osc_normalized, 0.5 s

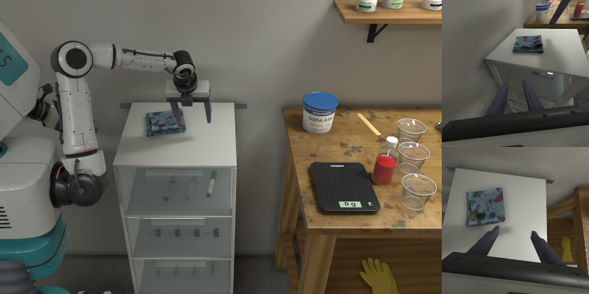R 434 -487 304, 38 -8 -92, -8 -100 5, 88. L 492 -130 233, 37 -73 -57, -89 -46 1, 40. Camera -826 -576 1095, 81 0 -58, 0 -100 0

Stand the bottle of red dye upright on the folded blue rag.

[-0.155, -0.657, 0.045, -0.076, -0.472, -0.271, -0.38, 0.000, 0.000, 0.000, 0.000, 0.000, 0.000, 0.37]
